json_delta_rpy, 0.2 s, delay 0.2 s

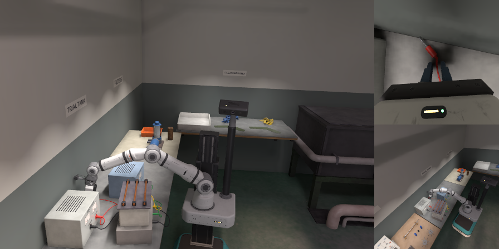R 280 -723 14, 10 -24 -96, -92 -40 0, 21. Base. Camera 1695 119 1048, -94 -14 -31, -16 99 4

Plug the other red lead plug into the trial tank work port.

{"arm": {"grip": 0.00}}
